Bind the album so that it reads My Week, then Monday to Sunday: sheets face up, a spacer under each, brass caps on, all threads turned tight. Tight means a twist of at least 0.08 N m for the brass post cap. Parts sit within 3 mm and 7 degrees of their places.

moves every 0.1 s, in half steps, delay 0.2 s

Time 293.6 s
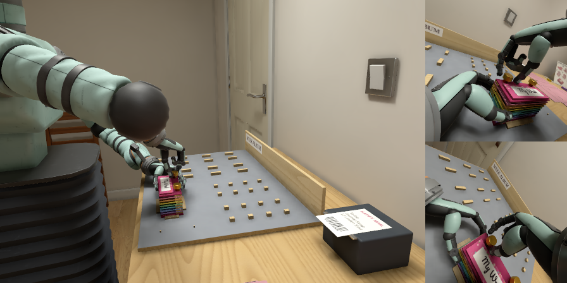C516 R470575443500600500585500552005t499527604i526551605m506537557e471517360 L465587445517534408402500482051t513494605i518430605m504430605e386558534

Rt514510498i493488496
Rt514509498
Rt514510498
Rt514511497
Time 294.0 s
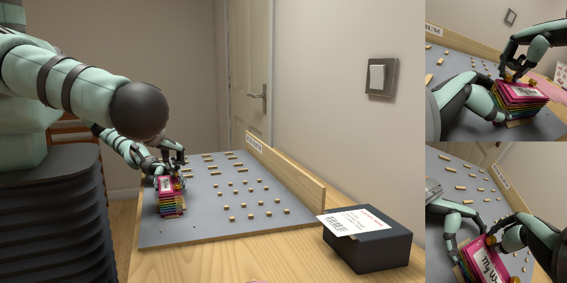C516 R470575443500600500585500552000t503531604i522548605m506537558e471517360 L465587445517534408402500482051t512494605i518430605m504430605e386558533

Rt513513495i495488494m500500501
Rt513514494i495487493
Ri496486493
Rt514517494i498485494
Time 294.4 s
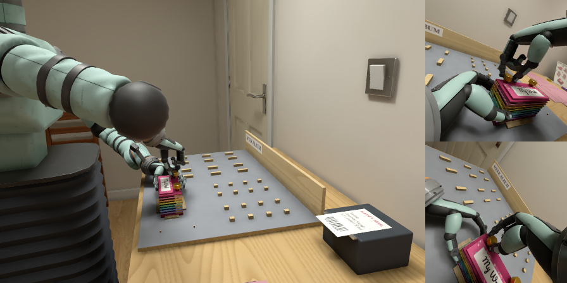C516 R470575444500600500585500553003t504528604i518550605m506537559e471517361 L465587445517534408402500482051t512494605i518430605m504430605e386558533

hold
Rt509517494
Rt508510497i499492497
Rt509499499i498502499
